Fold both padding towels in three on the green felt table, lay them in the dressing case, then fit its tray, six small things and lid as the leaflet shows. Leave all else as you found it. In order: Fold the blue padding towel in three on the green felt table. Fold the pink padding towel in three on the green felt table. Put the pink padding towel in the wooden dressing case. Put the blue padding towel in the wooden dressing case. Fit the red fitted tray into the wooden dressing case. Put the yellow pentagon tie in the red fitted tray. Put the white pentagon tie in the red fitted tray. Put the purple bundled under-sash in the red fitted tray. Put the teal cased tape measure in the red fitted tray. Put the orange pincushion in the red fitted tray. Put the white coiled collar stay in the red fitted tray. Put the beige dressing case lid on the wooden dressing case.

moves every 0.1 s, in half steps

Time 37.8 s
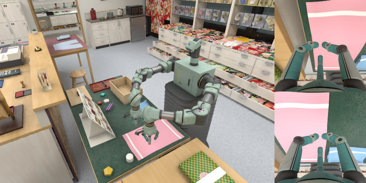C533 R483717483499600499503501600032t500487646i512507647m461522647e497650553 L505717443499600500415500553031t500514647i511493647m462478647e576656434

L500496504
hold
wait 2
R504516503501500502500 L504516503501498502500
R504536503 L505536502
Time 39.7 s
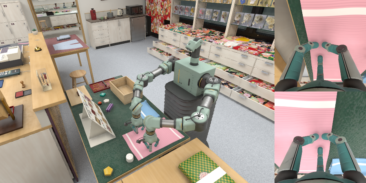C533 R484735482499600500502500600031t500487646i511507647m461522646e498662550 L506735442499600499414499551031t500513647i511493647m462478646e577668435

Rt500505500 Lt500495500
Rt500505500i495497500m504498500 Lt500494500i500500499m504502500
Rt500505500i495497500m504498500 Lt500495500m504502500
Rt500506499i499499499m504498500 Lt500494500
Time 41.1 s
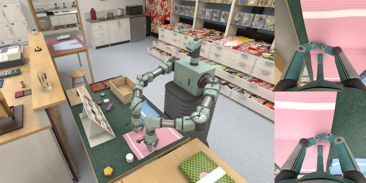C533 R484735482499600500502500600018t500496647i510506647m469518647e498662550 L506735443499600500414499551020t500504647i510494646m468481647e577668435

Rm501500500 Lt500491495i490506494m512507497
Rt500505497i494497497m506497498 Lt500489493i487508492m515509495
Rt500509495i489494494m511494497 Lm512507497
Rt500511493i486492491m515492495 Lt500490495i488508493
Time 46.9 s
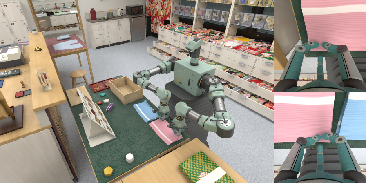C533 R537732512499600500502500600020t500493646i512507646m472516647e490661562 L559732472498600500414499551032t500514647i512493647m461478647e609670423

Rt500494501m495503500
Rm495503500
Rm495503500
Rm495503500
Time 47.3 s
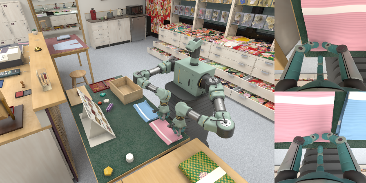C533 R537732512499600500502500600028t500487646i512507646m466519647e490661562 L559732472498600500414499551032t500514647i512493647m461478647e609670423

Rm495503500
hold
R501494502t500488500i509506500m514492500 L501494502t500511500i510494500m516509500
R501480502t500480500i517510500m509495500 L501478502t500520500i518490500m509505500
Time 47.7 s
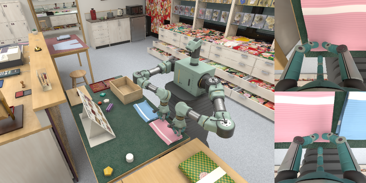C533 R537732512499600500502500600032t500485647i513507646m464521647e490661562 L559732472498600500414499551033t500516647i513492647m463479647e609670423

R499462503498504501500t500481500m507496500 L500460500500496500500
R491448500497514499500 L494448496503486501500
R484446499496524496500i505503500 L487446493505476502500
R477458494495532494500 L482458487507468501500
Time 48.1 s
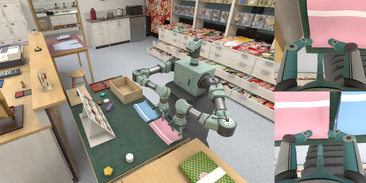C533 R535724511500600499509501600051t500466647i528516647m471517647e489657564 L558725471498600501411498545051t500534647i529483647m471483647e610666422

R472474494494538492500 L479472484510464502500
R472484494494540492500 L478484482510460502500
R472486494494540492500 L478486482510460502500
R473486496495538494500 L480486483509462500500
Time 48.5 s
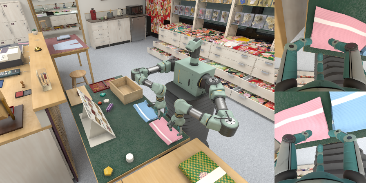C533 R531721510503600495530504595052t500466647i529517647m471517647e487658569 L554721468496600506403495525052t500534647i530483647m471483647e612666422

R475486495495534494500 L481486485507464501500
R480490496495528494500 L486490489507472501500
R486492498496520496500 L489492492505480502500
L494494496503490501500
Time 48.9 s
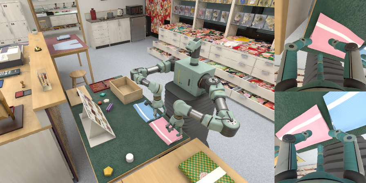C533 R526719508506599491550505586052t500466647i529517647m471517647e485660573 L551719465494599511400494503052t500534647i530483647m471483647e613667422

R498496501498504501500
hold
hold
hold
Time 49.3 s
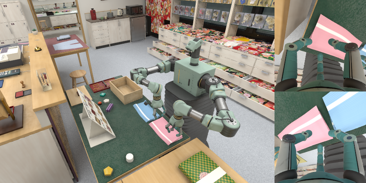C533 R526719508506599490552506585052t500466647i529517647m471517647e485660573 L550719464494599511400494501052t500534647i530483647m471483647e613667422

R499524503 L503524501
R496550502497498499500 L504550498501498502500
R495566503 L505566497
R496562502497498499500 L504560498
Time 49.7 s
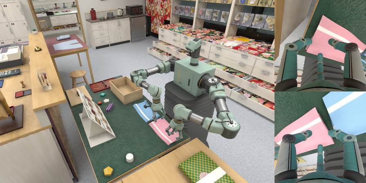C533 R525728508506599489551506586052t500466647i529517647m471517647e485665574 L550728463493599511400493500052t500534647i530483647m471483647e615670422

R499550503 L502550499
R500540504 L501540502
R500524504 L501524502
hold
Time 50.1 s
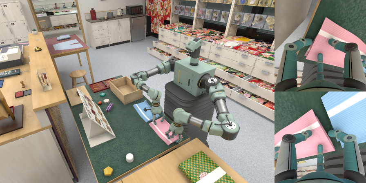C533 R525734508506599489551507586051t500466647i529517646m471517647e485671575 L551734463493599511400493500052t500534647i529483646m470483647e616674423

L502504504
hold
hold
R504502498496500497500t500505500i497498501m505497500 L499502507505500502500t500495500i496502501m505503500
R505502493494500496500 L496502511508500503500
